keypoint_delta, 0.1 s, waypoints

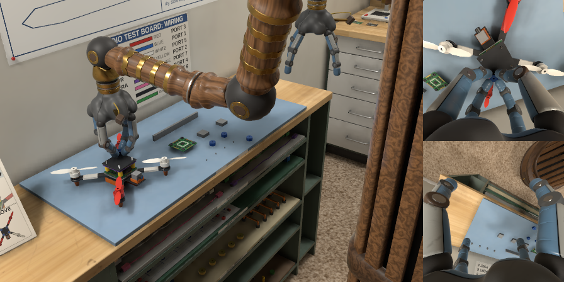R 324 537 1479, 0 100 0, -83 0 -55, 195, tips 0 -110 179, 109 0 179, 0 109 179, -109 0 179. L -285 643 1113, 0 100 1, -39 1 -92, 16, tips 0 18 178, 17 0 179, -1 -17 178, -18 1 179. Base. Camera 1598, -2 49 87, 100 3 0

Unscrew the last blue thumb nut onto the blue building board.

R500500500500501501500501501 L500499501519501511481501487t500493497i488500494m501510495r512500494 B500500500
